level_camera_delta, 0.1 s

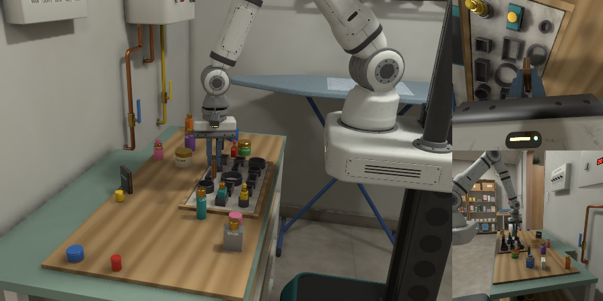R -24 442 1040, -1 100 -1, -99 -1 -12, 11. Base. Camera 544, 1 37 93, 100 -2 0

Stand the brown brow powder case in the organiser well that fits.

R531500550501518499498 B500500500
